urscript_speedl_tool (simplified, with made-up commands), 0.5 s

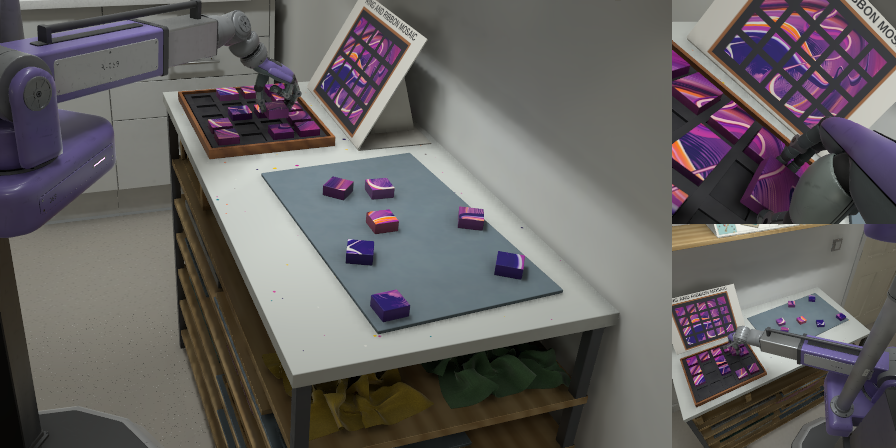R -102 750 1851, 1 100 0, 93 0 36, 44, tips 15 14 122, 24 73 123, 6 74 123, -8 29 64, -17 31 56. Base. Camera 827, 3 50 87, 100 -5 0

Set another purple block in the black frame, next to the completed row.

speedl(in_tool([0.037, 0.000, 0.023, -0.01, 0.01, 0.05]), a=5)
rq_move(174)
set_thumb([0.000, 0.000, 0.000])
set_index([0.000, 0.000, 0.000])
set_middle([0.000, 0.000, 0.000])
set_ring([0.000, 0.000, 0.000])
set_little([0.000, 0.000, 0.000])
set_base([0.000, 0.000, 0.000])
